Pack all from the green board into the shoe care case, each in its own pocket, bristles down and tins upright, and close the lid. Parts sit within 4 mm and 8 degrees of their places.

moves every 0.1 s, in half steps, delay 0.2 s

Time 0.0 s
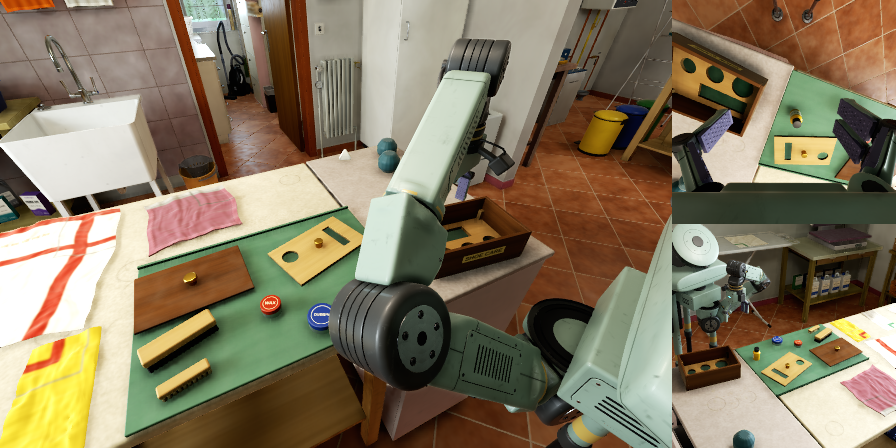C539 R547588364500600500428500431120e510571294

hold
B500501499
B500505497
B500511494
B500517490
B500522487
B500526484
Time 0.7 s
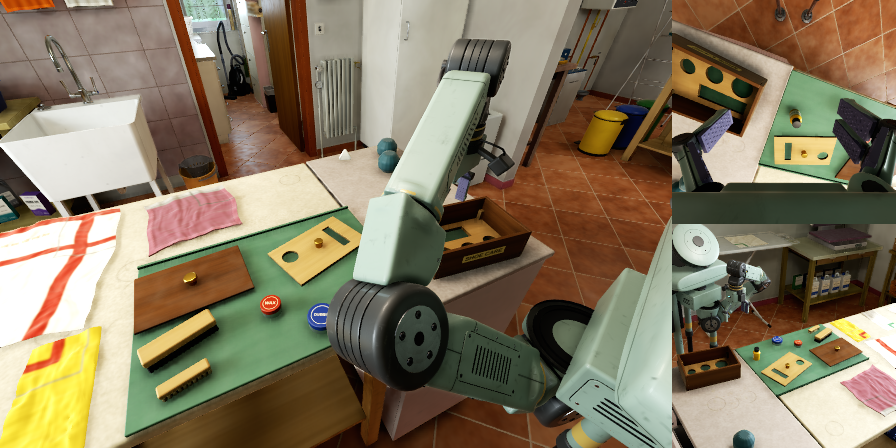C539 R546588363500600500427500431120e509571293

B501530482
B501534480
B501536478
B501539477
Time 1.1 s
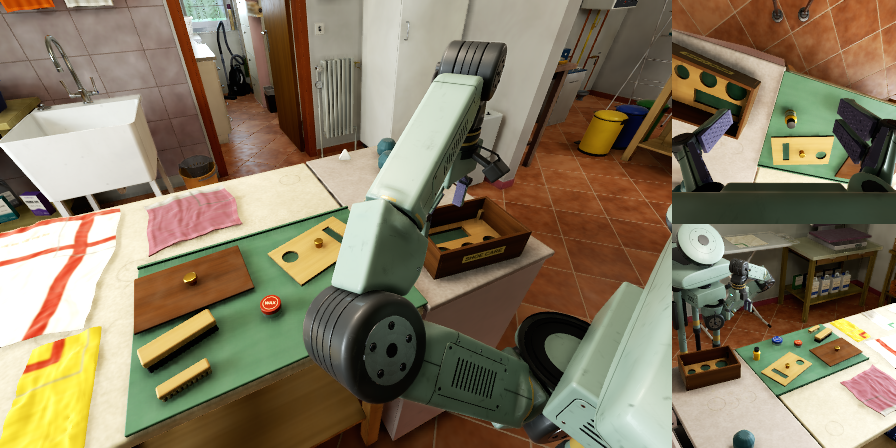C539 R542588358500600500424500435120e500571290

B501540476
B501541475
B501541475
B501541475
